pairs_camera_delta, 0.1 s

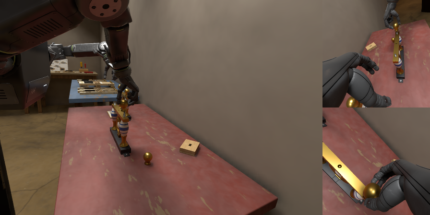R -150 -20 676, -33 93 15, 76 18 62, 28, tips 12 15 105, 19 56 104, 4 56 101, -9 34 55, -18 33 50. L -306 -176 970, -21 98 0, -87 -18 46, 58, tips 12 -4 104, 20 -74 105, 5 -74 105, -8 -34 56, -18 -33 50. Camera 386, 7 -96 -27

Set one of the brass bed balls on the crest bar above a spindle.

R: position x=+2 y=+5 z=+1 rotation rx=+1.5 ry=-0.3 rz=+1.4 grip=-15 thumb thumb_x=+0 thumb_y=+11 thumb_z=-2 index index_x=-1 index_y=-4 index_z=-1 middle middle_x=+0 middle_y=-4 middle_z=-1 ring ring_x=+0 ring_y=+0 ring_z=-1 little little_x=+0 little_y=+0 little_z=+0 | L: position x=+0 y=+0 z=+0 grip=+1 thumb thumb_x=+0 thumb_y=+0 thumb_z=+0 index index_x=+0 index_y=+0 index_z=+0 middle middle_x=-1 middle_y=+0 middle_z=+0 ring ring_x=+0 ring_y=+0 ring_z=-1 little little_x=+0 little_y=+1 little_z=+0
